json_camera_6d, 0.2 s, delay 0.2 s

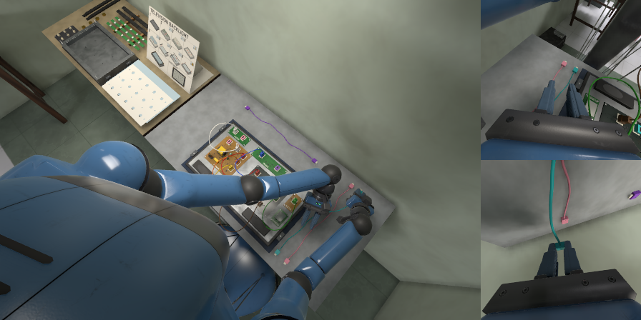R 512 146 1066, 40 -37 84, -78 -62 9, 17. L 267 253 990, -29 89 34, -92 -36 16, 25. Base. Camera 1155, -6 -39 -92
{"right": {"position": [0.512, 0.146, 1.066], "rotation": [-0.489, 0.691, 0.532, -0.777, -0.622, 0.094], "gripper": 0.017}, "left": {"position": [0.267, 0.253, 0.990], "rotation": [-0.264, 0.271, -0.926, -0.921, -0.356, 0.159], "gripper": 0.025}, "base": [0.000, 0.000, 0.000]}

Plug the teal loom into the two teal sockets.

{"right": {"position": [0.507, 0.152, 1.049], "rotation": [-0.484, 0.676, 0.556, -0.797, -0.603, 0.040], "gripper": 0.000}, "left": {"position": [0.208, 0.333, 1.023], "rotation": [-0.446, 0.200, -0.872, -0.784, -0.558, 0.273], "gripper": 0.025}, "base": [0.000, 0.000, 0.000]}
